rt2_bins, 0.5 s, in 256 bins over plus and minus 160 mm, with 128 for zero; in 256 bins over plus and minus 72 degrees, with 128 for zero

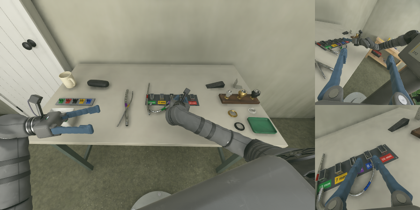R 556 -336 63, 72 -51 -47, -59 -80 -5, 31. L 429 110 238, -10 -99 -7, -93 7 37, 124. Camera 94 -25 624, 62 -21 -75, -32 -95 0

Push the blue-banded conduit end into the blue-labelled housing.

0 126 168 126 131 137 101 182 128 128 128 128 128 128 0
